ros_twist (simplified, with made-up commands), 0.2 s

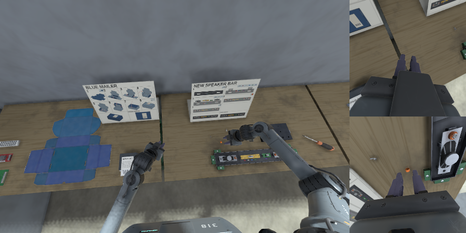R 365 -376 66, 1 19 -98, -100 6 0, 28. L 352 69 173, 49 -31 -82, -53 -84 0, 16. Base. Head -4 68. Camera 217 -4 945, 38 -3 -93, -7 -100 0

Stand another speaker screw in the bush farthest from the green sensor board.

right_twist: {linear: {x: 0.002, y: -0.001, z: -0.031}, angular: {x: 0.00, y: 0.00, z: 0.00}}
right_gripper: {position: 0.028}
left_twist: {linear: {x: 0.000, y: 0.000, z: 0.000}, angular: {x: 0.00, y: 0.00, z: 0.00}}
left_gripper: {position: 0.016}
cmd_vel: {linear: {x: 0.000, y: 0.002}, angular: {z: 0.00}}
head: {pan: 0.00, tilt: 0.00}
